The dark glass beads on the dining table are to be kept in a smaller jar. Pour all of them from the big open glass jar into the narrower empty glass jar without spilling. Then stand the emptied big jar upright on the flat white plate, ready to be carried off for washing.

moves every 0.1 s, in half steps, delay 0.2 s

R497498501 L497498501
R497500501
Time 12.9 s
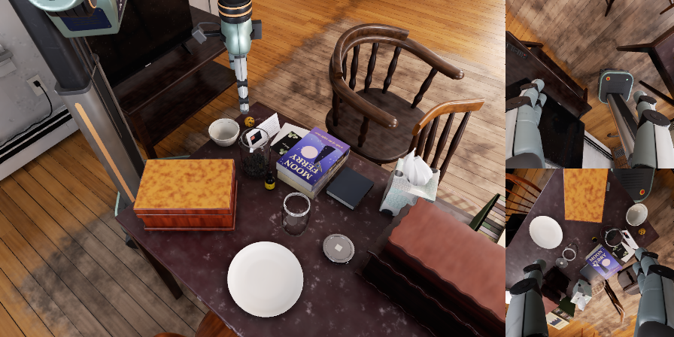C552 R491612397500600500489500599126t500425646i512574647m488574647e417533373 L465623595500600500511500401126t500575645i512426647m488426647e399523611

R499504504503498499500
R499514510507494498500
R500524519511490498500
R501534526518484498500
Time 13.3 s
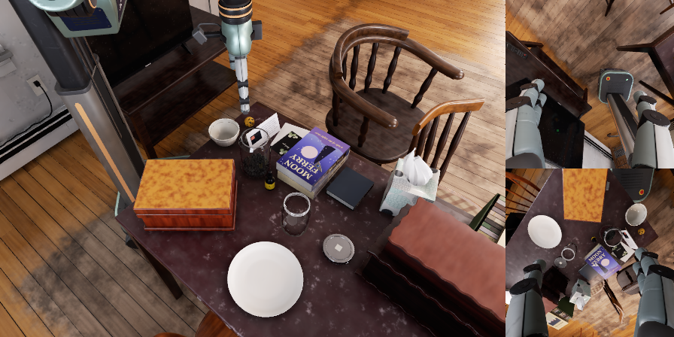C552 R491614398501600503486497599126t500425646i512574647m488574647e417535373 L465623595499600500511500401126t500575645i512426647m488426647e399523611

R501540532523482495500
R502548541526480492500
R500554549529478489500
R500554555532476488500
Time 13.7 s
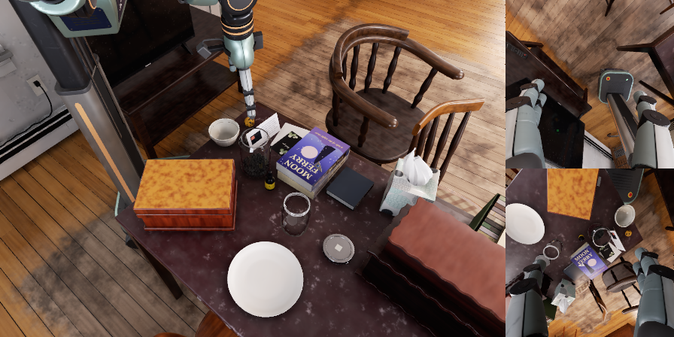C552 R492622405502598518474483595126t500425646i512574647m488574647e419542369 L465623595499600500511500401126t500575645i512426647m488426647e399523611

R499556563536476483500
R498554565539478480500
R497552569540480476500
R497546569540484472500
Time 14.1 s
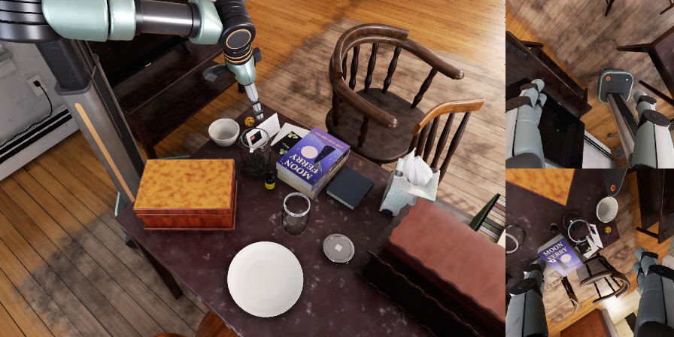C552 R493635419508589544455464581126t500425646i512574647m488574647e419556363 L465623595499600500511500401126t500575645i512426647m488426647e399523611

R497542569539488467500
R498538565538494465500e482586485
R499532557536500464500e475578491
R500528549532506463500e466586494
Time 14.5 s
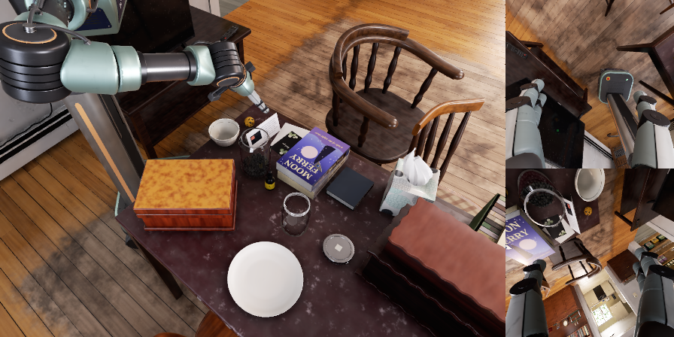C552 R493644435521569569438455564126t500425646i512574647m488574647e416575358 L465623595499600500511500401126t500575645i512426647m488426647e399523611

R501524540527512461500
R500522530522520461500
R498522516516524465500
R499524504509528469500
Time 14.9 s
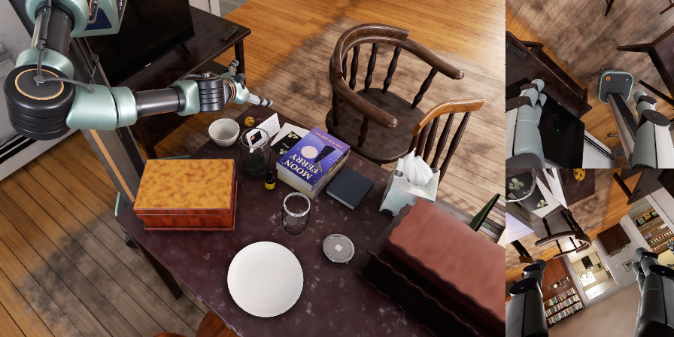C552 R495649444544544578431460561126t500425646i512574647m488574647e407593358 L465623595499600500511500401126t500575645i512426647m488426647e399523611

R498526495504534472500
R493530485498536476500
R487532476493536483500
R483536471489536488500
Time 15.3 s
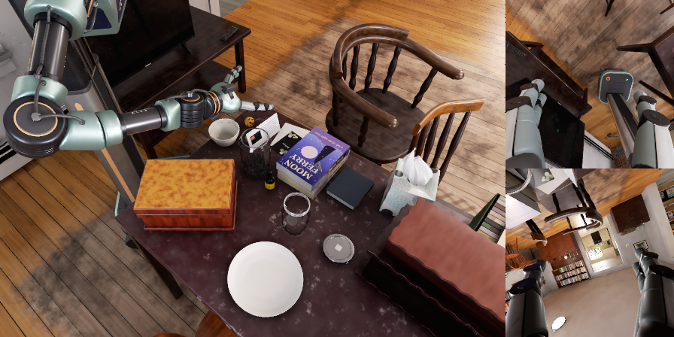C552 R495656442572529563443473577126t500425646i512574647m488574647e392611363 L465623595499600500511500401126t500575645i512426647m488426647e399523611

R477538469486536493500
R474540465484536498500
R470536466484530503500
R467538467483526505500
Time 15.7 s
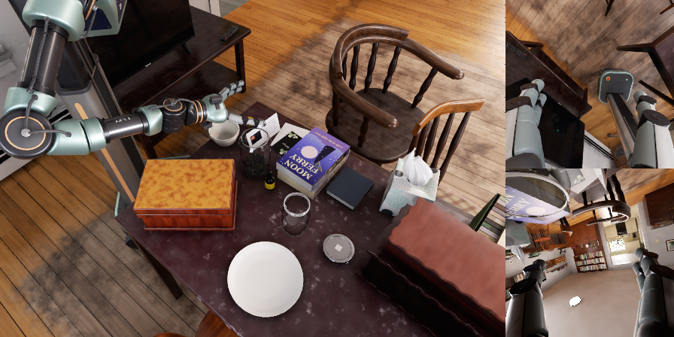C552 R491664435586530542462483591126t500425646i512574647m488574647e378620370 L465623595499600500511500401126t500575645i512426647m488426647e399523611

R466536471483524507500
R465532473484522509500
R466528477486518510500
R471524481488514509500
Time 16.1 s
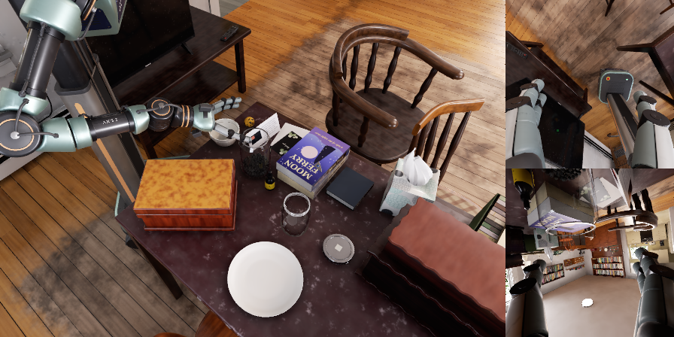C552 R484672428590539521480493598126t500425646i512574647m488574647e367625377 L465623595499600500511500401126t500575645i512426647m488426647e399523610

R476520485491512507500
R481514489494508506500
R487508493497504503500
R492502497499502502500
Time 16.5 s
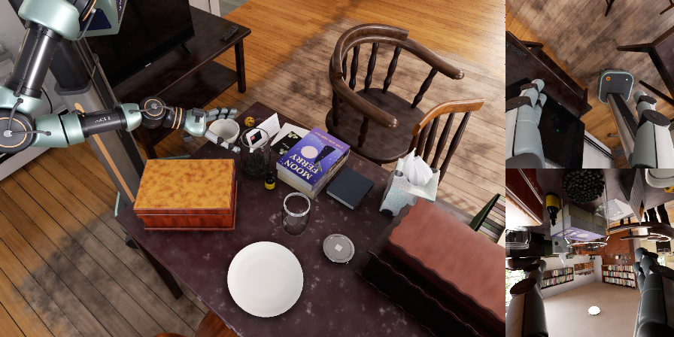C552 R479677425589545510489499599126t500425646i512574647m488574647e361626382 L465623595499600500511500401126t500575645i512426647m488426647e399523610

hold
hold
hold
hold
hold
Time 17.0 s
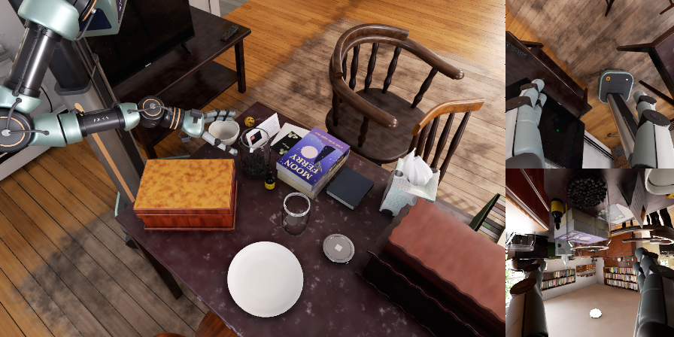C552 R478678424588546509490500599126t500425646i512574647m488574647e360626382 L465623595499600500511500401126t500575645i512426647m488426647e399523610

R498496499
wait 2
R500502500t500501500i500499500m500499500
R515514501t500505500i500495500m500495500
R531528502
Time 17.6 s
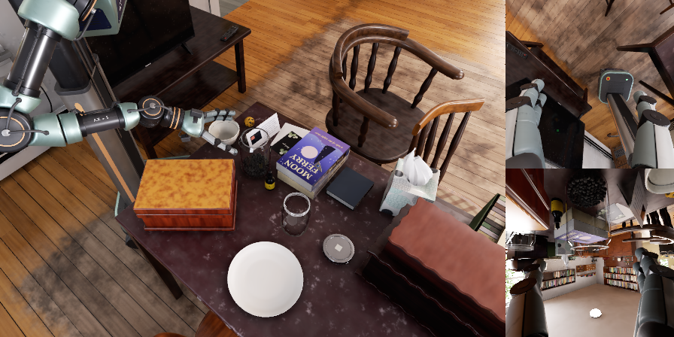C552 R478677424588546509490500599126t500425646i512574647m488574647e361626382 L465623595499600500511500401126t500575645i512426647m488426647e399523610

R544542503t500503501i500498501m500498501
R551548505t500512503i500491502m500491502
R549546507t500503501i500498501m500498501
R541542504t500509502i500492501m500492501
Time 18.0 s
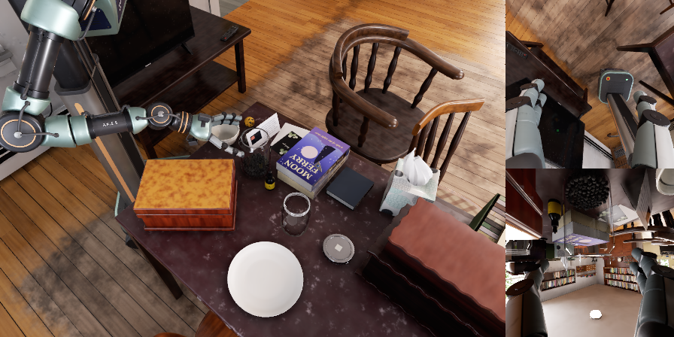C552 R486685425589545509490500600122t500430646i512569647m488569647e363639395 L465623595499600500511500401126t500575645i512426647m488426647e399523610

R531534502t500494498i500504498m500504498
R523526502t500501500i500499500m500499500
R511512500t500494497i500505498m500505498
R503502499
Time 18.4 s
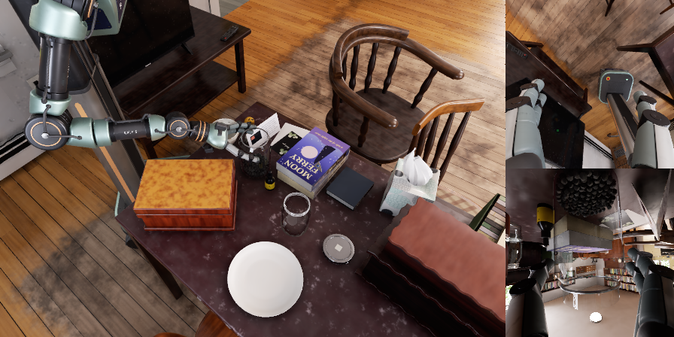C552 R495693426589545509490500599113t500435647i512565648m488565648e368647403 L465623595499600500511500401126t500575645i512426647m488426647e399523611

hold
Rt500504500i500497500m500497500
Rt500507500i500495500m500495500
Ri500495500m500495500
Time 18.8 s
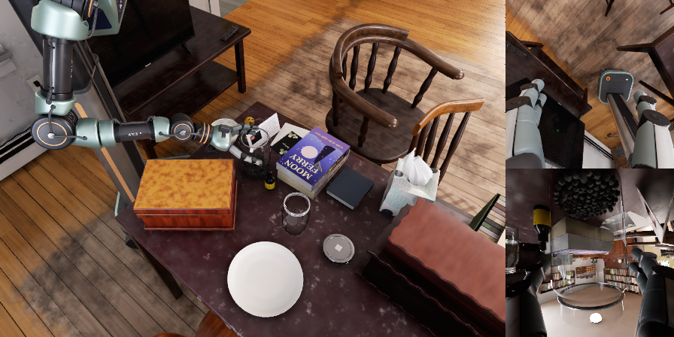C552 R496694426589546509490500599118t500432645i512567647m488567647e369647404 L465623595499600500511500401126t500575645i512426647m488426647e399523611

Ri500495500m500495500
Ri500495500m500495500
Rt500501500i500495500m500495500
Rt500502500i500495500m500495500
Rt500503500i500495500m500495500
Rt500503500i500495500m500495500
Rt500503500i500495500m500495500
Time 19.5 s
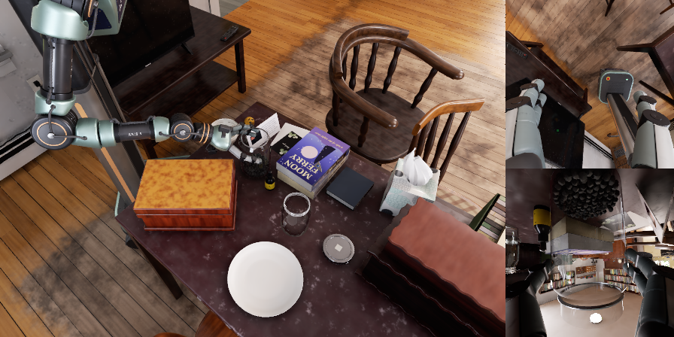C552 R496694426589546509490500599098t500441645i512555647m488556647e369647404 L465623595499600500511500401126t500575645i512426647m488426647e399523611

Rt500504500i500499500m500500501
Rt500504500i500501500m500501500
Ri500496500m500495500
Rt500516501i500485500m500485500
Rt500527499i500475499m500476499
Rt500532498i500473499m500474499
Rt500533497i500472499m500473499
Ri500473498
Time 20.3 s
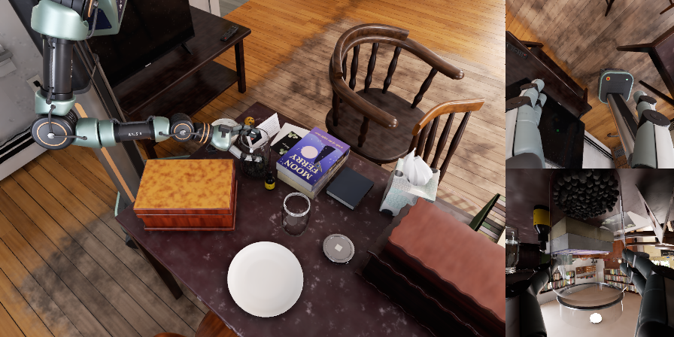C552 R496694426589546509490500599090t500445645i512552646m488553647e369647404 L465623595499600500511500401126t500575645i512426647m488426647e399523611

hold
Rm500473498
hold
R498494499
R498472499
R500444500
R499420502 L496498499
R496408499498500499500
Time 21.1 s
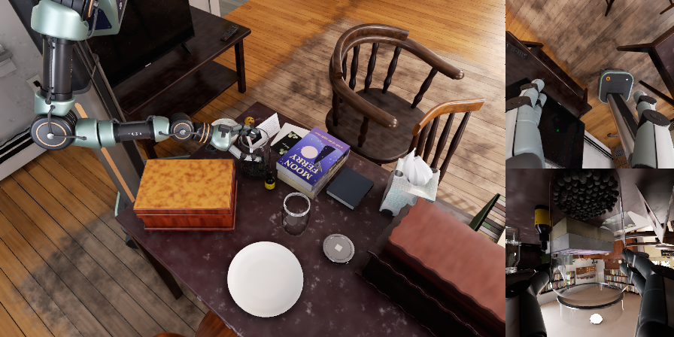C552 R496691426588546509490500599090t500445645i512552646m488553647e369646400 L465623595499600500511500401126t500575645i512426647m488426647e399523611

R498400493496500501500
R503408486490500503500
R508436471480500508500
R511464457472502513500
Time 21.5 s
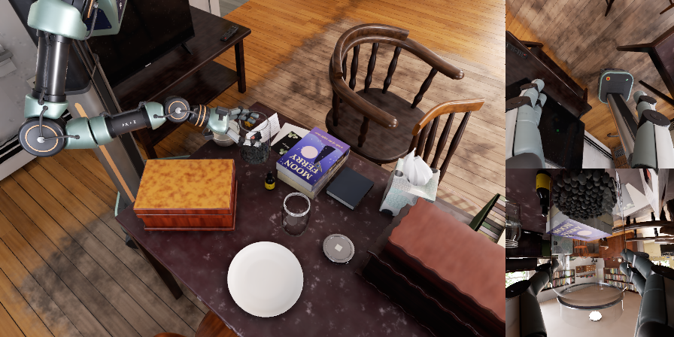C552 R496672425588547508490502599090t500445645i512552646m488553647e375635383 L465623595499600500511500401126t500575645i512426647m488426647e399523611

R511482451469502515500
R509488450467502514500
R509488450467502514500
R509488450467502516500
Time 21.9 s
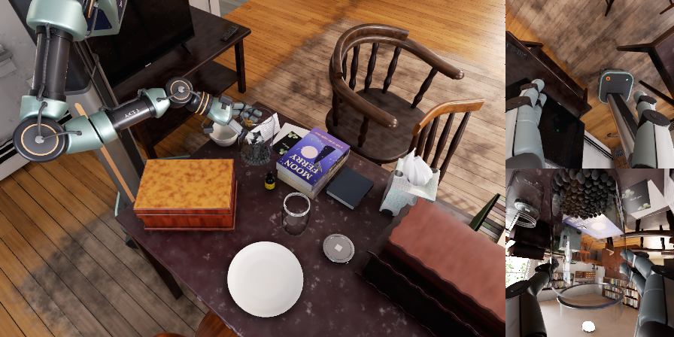C552 R499666416583556497489521597090t500446645i512552646m488553647e386625371 L465623595499600500511500401126t500575645i512426647m488426647e399523611

R509490450467502516500
R511490451467502516500
R511488451467502516500
R510488453469502515500
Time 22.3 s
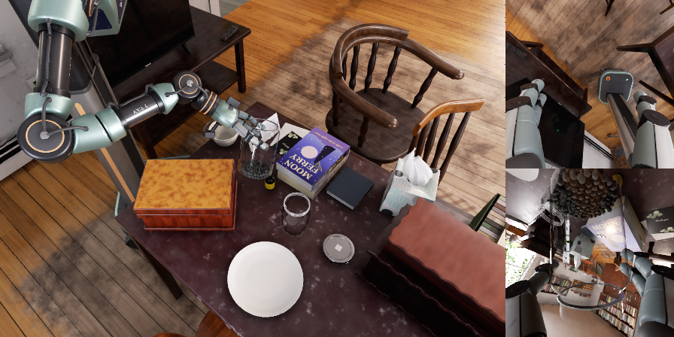C552 R501664404576563481487542590090t500446645i512552646m488553647e393623369 L465623595499600500511500401126t500575645i512426647m488426647e398523611

R509490450467502514500
R511490445467502516500
R514496435467502514500
R517502421467502514500
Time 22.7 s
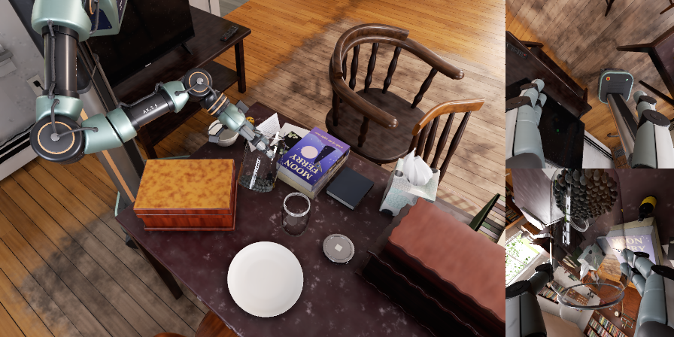C552 R504663393568565466482561577090t500446645i512553646m488553647e397627372 L465623595499600500511500401126t500575645i512426647m488426647e398523611

R519506411472502513500
R521508405472500513500
R521510405473500512500
R520510407473502512500
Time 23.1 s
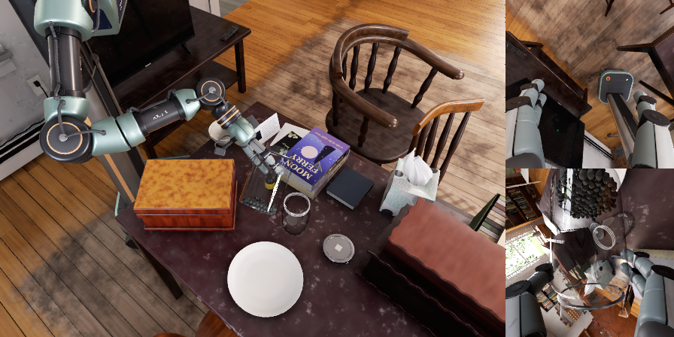C552 R509665375561562451475574563090t500446645i512553646m488553647e401626371 L465623595499600500511500401126t500575645i512426647m488426647e398523611

R520514420470502513500
R518520438469502515500
R512524472472500513500
R506524500473500512500
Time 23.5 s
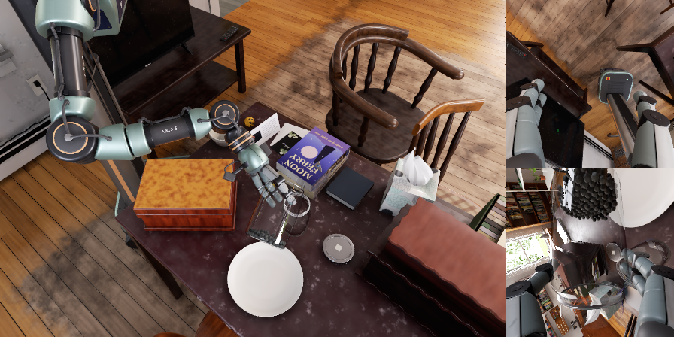C552 R514669355554557438468582547090t500446645i512553646m488553646e405631376 L465623595499600500511500401126t500575645i512426647m488426647e398523611

R504522514477500511500
R502516513482500509500
R499506508490500505500
hold
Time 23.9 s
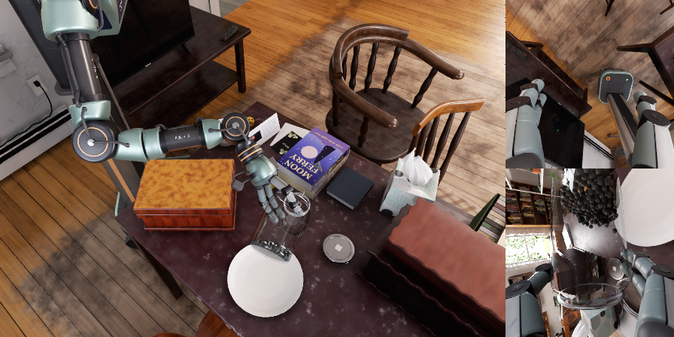C552 R516675354550550429460586533090t500446645i512553646m488553646e407642387 L465623595499600500511500401126t500575645i512426647m488426647e398523611

R497494501
R497494501498500499500
hold
R497496503
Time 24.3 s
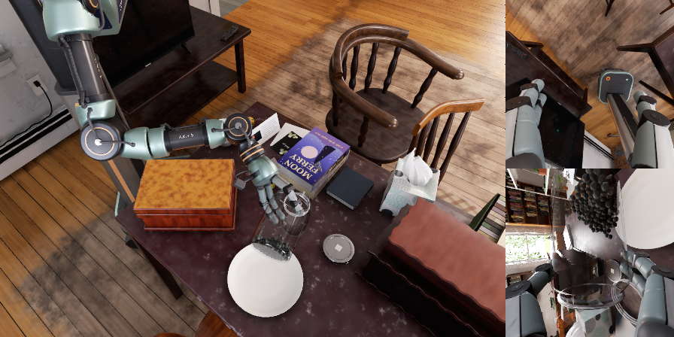C552 R516675354549549428459586531090t500446645i512553646m488553646e408643388 L465623595499600500511500401126t500575645i512426647m488426647e398524611

R497496503497500501500
hold
hold
hold
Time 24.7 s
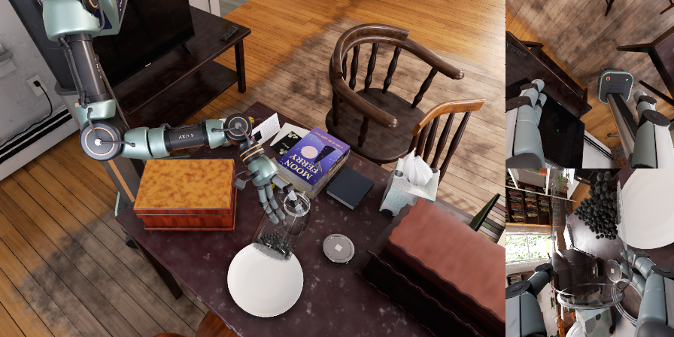C552 R516675354549548428459586530090t500446645i512553646m488553646e408643389 L465623595499600500511500401126t500575645i512426647m488426647e398523611

hold
hold
R499496504492504504500
R500496506487506508500
